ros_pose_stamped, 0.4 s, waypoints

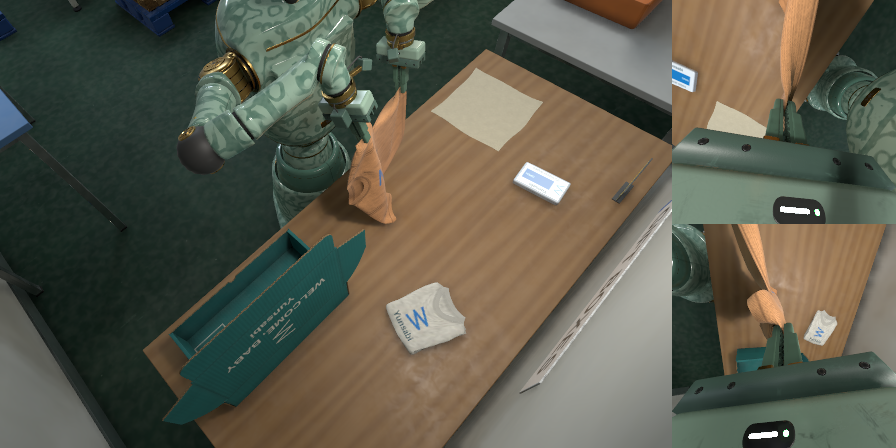R 439 -132 356, 28 16 -95, 90 31 32, 3. L 361 93 289, 18 -12 -98, -95 -29 -13, 4. Base. Camera 898 -588 1128, -39 29 -87, 71 70 -9
right_pose: {position: {x: 0.4392, y: -0.1319, z: 0.3560}, orientation: {x: 0.570, y: 0.805, z: 0.148, w: 0.069}}
right_gripper: {position: 0.0031}
left_pose: {position: {x: 0.3612, y: 0.0926, z: 0.2887}, orientation: {x: -0.796, y: 0.595, z: -0.109, w: 0.003}}
left_gripper: {position: 0.0044}
base: {forward: 0.0000, left: 0.0000, turn_left: 0.000}

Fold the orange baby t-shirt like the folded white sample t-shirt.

right_pose: {position: {x: 0.4047, y: -0.1313, z: 0.3778}, orientation: {x: 0.620, y: 0.758, z: 0.186, w: 0.072}}
right_gripper: {position: 0.0000}
left_pose: {position: {x: 0.3608, y: 0.1025, z: 0.3106}, orientation: {x: -0.747, y: 0.651, z: -0.132, w: 0.010}}
left_gripper: {position: 0.0059}
base: {forward: 0.0002, left: 0.0001, turn_left: 0.000}
